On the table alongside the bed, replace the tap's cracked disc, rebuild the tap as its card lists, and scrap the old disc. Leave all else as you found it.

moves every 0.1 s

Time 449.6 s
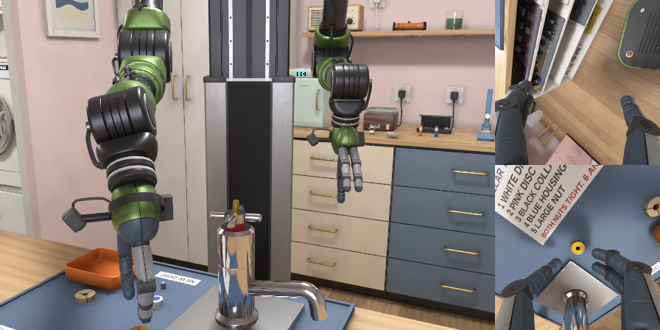C512 R466575394501600500465500594045t500467646i512529646m488529646e452500494 L555571502498590456503544590126t500575645i512426647m488426647e559503597

Ri500499500m500499500
R499500501t500504499i500496500m500496500
Rt500503500m500498500
Rt500504499i500498500
R500501501t500501500
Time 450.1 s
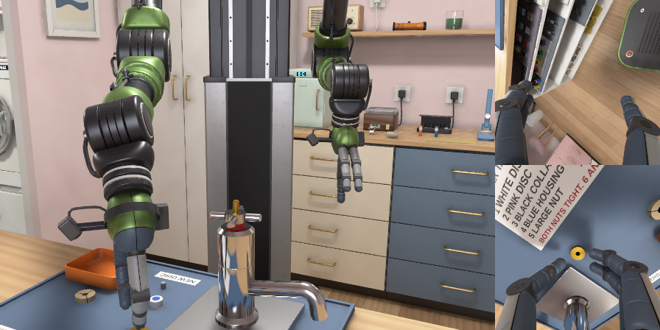C512 R465578394500600500466500594034t500474645i512525646m488525646e451500494 L555571502498590456503544590126t500575645i512426647m488426647e559503597

R500509501
R501518500t500499500
R501522501
R501519500
R500513501
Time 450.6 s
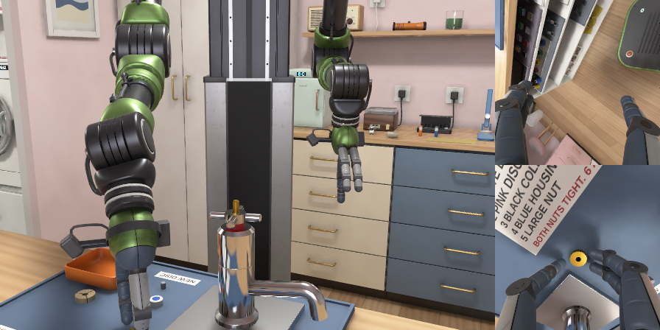C512 R465584394500600500466500594034t500474645i512525646m488525646e452497491 L555571502498590456503544590126t500575645i512426647m488426647e559503597

hold
hold
hold
hold
Rt500503500i500496500m500497500
Rt500504500m500496500
